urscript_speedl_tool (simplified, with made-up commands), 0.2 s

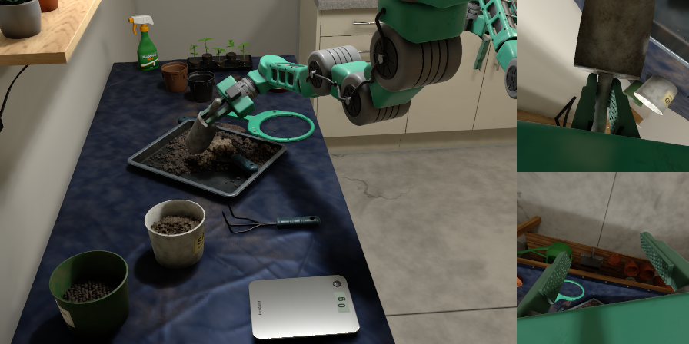R 600 645 1624, -10 100 2, 54 7 -84, 104. L -166 737 1414, -81 42 -41, 58 48 -66, 17. Base. Camera 913, -1 54 84, 100 2 0

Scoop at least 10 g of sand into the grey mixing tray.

right: speedl(in_tool([0.000, 0.000, 0.000, 0.00, 0.00, 0.00]), a=5)
right: rq_move(0)
left: speedl(in_tool([0.043, 0.002, -0.055, 0.85, -0.55, 0.57]), a=5)
left: rq_move(255)
set_base([0.000, 0.000, 0.00])
